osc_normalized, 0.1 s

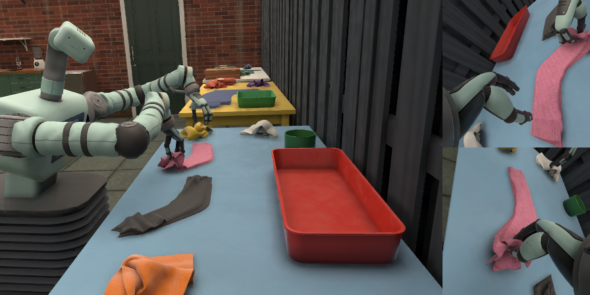R 464 90 44, -19 -20 -96, 68 68 -27, 1, tips 13 36 102, 17 49 105, 3 51 104. L 545 313 122, 0 0 -100, -78 63 0, 50, tips 13 -8 105, 18 -71 105, 3 -71 105. Base. Camera 729 -1076 425, -7 96 -29, 100 6 -4

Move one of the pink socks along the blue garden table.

[0.037, 0.038, 0.012, -0.072, 0.072, 0.000, 1.00, 0.000, 0.000, 0.000, 0.000, 0.000, 0.000, 0.000, 0.000, 0.000, 0.000, 0.000, 0.000, 0.000, 0.000, 0.000, -0.23, 0.000, 0.000, 0.000, 0.000, 0.000, 0.000, 0.000, 0.000, 0.000, 0.000, 0.000, 0.000]
